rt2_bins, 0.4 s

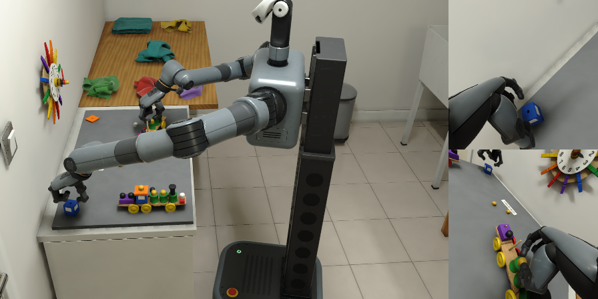R 530 -154 75, 0 -1 -100, 86 50 0, 3, tips 14 32 108, 25 57 110, 6 45 64, -14 43 56. L 653 362 67, -1 0 -100, -100 -7 1, 29, tips 17 -15 108, 27 -78 109, 6 -44 75, -13 -40 67. Base. Camera 28 1480 1073, 10 -83 -55, -99 -14 3

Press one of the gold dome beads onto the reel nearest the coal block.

0 128 128 129 128 128 128 255 125 117 137 128 137 138 128 128 128 128 128 128 128 128 124 129 127 128 190 128 124 127 127 131 128 128 128 128 128 128 128 128 128 128
